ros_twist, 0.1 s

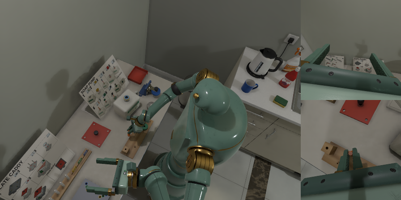R 424 -55 126, 48 22 -85, 42 -91 0, 11. L 423 412 748, 99 12 -7, 8 -92 -38, 110. Base. Camera 250 591 1578, 5 -54 -84, -98 -20 7

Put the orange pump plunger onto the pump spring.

right_twist: {linear: {x: 0.041, y: -0.185, z: 0.147}, angular: {x: 0.01, y: 0.00, z: -0.43}}
right_gripper: {position: 0.007}
left_twist: {linear: {x: 0.000, y: 0.000, z: 0.000}, angular: {x: 0.00, y: 0.00, z: 0.00}}
left_gripper: {position: 0.110}
cmd_vel: {linear: {x: 0.000, y: 0.000}, angular: {z: 0.00}}
